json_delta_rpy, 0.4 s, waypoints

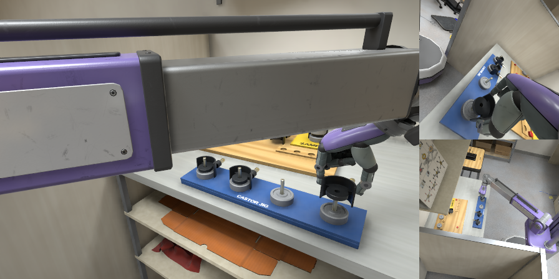R 626 -357 92, 7 -3 -100, 5 100 -3, 27, tips 14 13 122, 15 78 123, 7 32 70, -7 29 64, -17 31 56. Base. Camera 167 -401 365, 74 55 -39, 57 -82 -7

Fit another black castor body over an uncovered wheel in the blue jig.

{"arm": {"position": {"x": -0.8, "y": -0.4, "z": -1.9}, "grip": 0.13, "thumb": {"thumb_x": 3.0, "thumb_y": 25.0, "thumb_z": -6.0}, "index": {"index_x": 3.8, "index_y": -28.4, "index_z": -5.0}, "middle": {"middle_x": 0.0, "middle_y": -0.4, "middle_z": 0.7}, "ring": {"ring_x": -0.3, "ring_y": -0.2, "ring_z": -0.8}, "little": {"little_x": 0.7, "little_y": 0.0, "little_z": 0.4}}}
